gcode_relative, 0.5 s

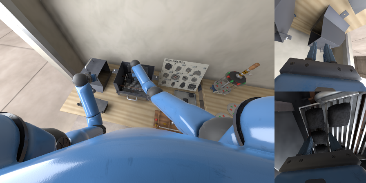R 676 -32 148, 20 -5 -98, -95 25 -21, 54. L 555 316 316, 63 11 -77, -17 99 0, 26. Base. Camera 95 -4 905, 48 -3 -88, -6 -100 0

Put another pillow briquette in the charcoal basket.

T1 G91 G1 X-4.6 Y-1.2 Z41.2 A0.2 B-0.3 C-0.8 S60.9
